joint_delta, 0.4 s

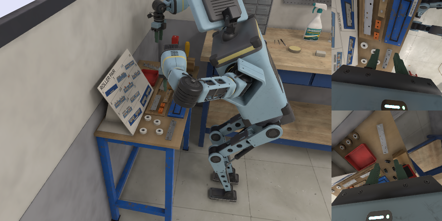R joints 161 41 -124 87 -61 85 -124, 561 -289 213, 1 1 -100, -34 -94 -2, 40. L joints 144 52 -94 126 -71 93 -17, 399 211 169, -1 0 -100, -100 1 1, 40. Torso joints 337. Base. Camera 214 1393 951, 14 -78 -61, -98 -18 1

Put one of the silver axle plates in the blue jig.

R500499500499501501500500 L500501500500500500500500 B508470487
